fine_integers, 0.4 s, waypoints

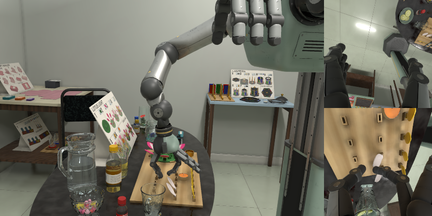R 373 -86 83, -16 3 -99, -96 21 17, 14, tips 0 -36 145, 23 101 130, 0 -4 138, -23 103 129. L 376 415 550, 0 0 -100, 0 -100 0, 126, tips 0 76 145, 23 -74 147, 0 -74 147, -23 -74 147. Base. Camera 537 823 530, -14 -97 -22, -99 13 3
37289,-8616,8334,19000,-23551,-1926,1420,0,-3553,14507,2303,10138,13033,0,-363,13775,-2303,10260,12908,37626,41528,54951,31394,3,-29,12610,0,7574,14486,2303,-7410,14653,0,-7410,14653,-2303,-7410,14653,0,0,0

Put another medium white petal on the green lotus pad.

35904,-8526,5836,19006,-23559,-1893,1400,0,-3662,14465,2303,10282,12891,0,-437,13692,-2303,10219,12909,37597,41493,54969,31401,2,-11,12610,0,7574,14486,2303,-7410,14653,0,-7410,14652,-2303,-7410,14652,5,7,2
